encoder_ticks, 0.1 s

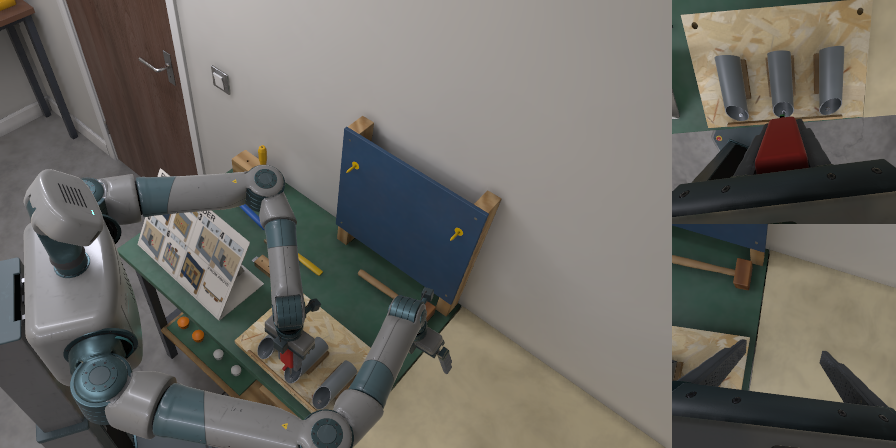R joints 87 35 -89 80 -107 75 15, 795 -254 1080, 34 -1 -94, 49 -85 19, 128. L joints 86 0 -103 100 -97 78 -46, 475 -120 979, 0 0 -100, 55 -83 0, 42. Torso joints 835. Base. Camera 287 -787 2423, 25 58 -78, 94 -33 6
3041,2451,1036,2956,830,2904,2219,128,3024,2053,880,3185,945,2937,1526,42,835,0,0,2048

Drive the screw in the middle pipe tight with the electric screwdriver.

3041,2451,1036,2955,830,2904,2218,128,3022,2053,877,3183,944,2937,1525,32,835,0,0,2048
